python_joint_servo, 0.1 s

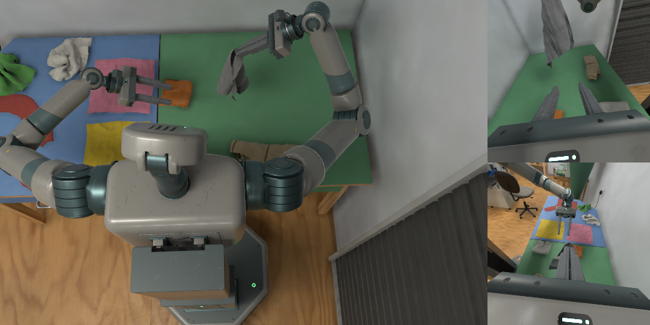R joints 45 38 -16 113 100 -95 -30, 547 -160 1242, 3 79 -62, 100 -3 0, 2. L joints 35 49 -50 107 108 -53 -62, 526 98 1027, 1 -88 -47, -100 -1 0, 50. Torso joints 870. Base. Camera -215 -135 2357, 34 -2 -94, -3 -100 1
right.servo_j([0.785, 0.663, -0.276, 1.978, 1.746, -1.661, -0.530])
right.gripper.move(0.002)
left.servo_j([0.615, 0.849, -0.880, 1.863, 1.877, -0.926, -1.079])
left.gripper.move(0.050)
torso.move(0.870)
base.move(0.000, 0.000, 0.000)

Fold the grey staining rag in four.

right.servo_j([0.774, 0.649, -0.256, 1.990, 1.795, -1.650, -0.536])
right.gripper.move(0.000)
left.servo_j([0.616, 0.848, -0.881, 1.863, 1.876, -0.926, -1.078])
